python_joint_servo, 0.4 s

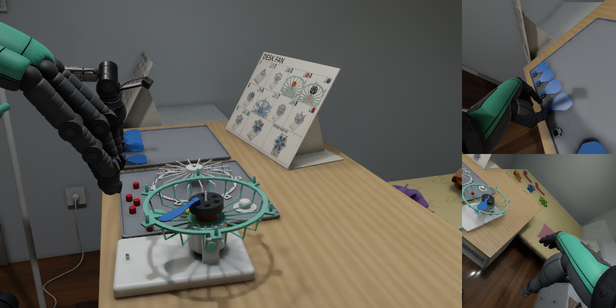R joints 105 79 -50 126 -80 90 -154, 419 -239 322, 0 0 -100, 91 42 0, 96, tips 15 -12 123, 21 106 124, 4 106 125, -13 107 122, -28 104 102. L joints 106 126 -100 109 49 -84 95, 221 700 57, 1 0 -100, 28 -96 0, 6, tips 15 -32 124, 16 -62 126, 6 -44 74, -10 -40 66, -22 -39 60. Torso joints 159. Base. Camera 574 -510 442, -2 94 -34, 100 2 -1
right.servo_j([1.838, 1.372, -0.870, 2.194, -1.401, 1.566, -2.694])
right.gripper.move(0.096)
right.move_thumb(0.015, -0.012, 0.123)
right.move_index(0.021, 0.106, 0.124)
right.move_middle(0.004, 0.106, 0.125)
right.move_ring(-0.013, 0.107, 0.122)
right.move_little(-0.028, 0.104, 0.102)
left.servo_j([1.855, 2.192, -1.751, 1.899, 0.848, -1.465, 1.651])
left.gripper.move(0.006)
left.move_thumb(0.015, -0.032, 0.124)
left.move_index(0.016, -0.062, 0.126)
left.move_middle(0.006, -0.044, 0.074)
left.move_ring(-0.010, -0.040, 0.066)
left.move_little(-0.022, -0.039, 0.060)
torso.move(0.159)
base.move(0.000, 0.000, 0.000)

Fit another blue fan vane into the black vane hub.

right.servo_j([1.837, 1.372, -0.871, 2.195, -1.402, 1.564, -2.694])
left.servo_j([1.877, 2.173, -1.846, 1.875, 0.811, -1.416, 1.703])
left.move_index(0.016, -0.063, 0.125)
left.move_ring(-0.010, -0.040, 0.065)
left.move_little(-0.021, -0.039, 0.060)
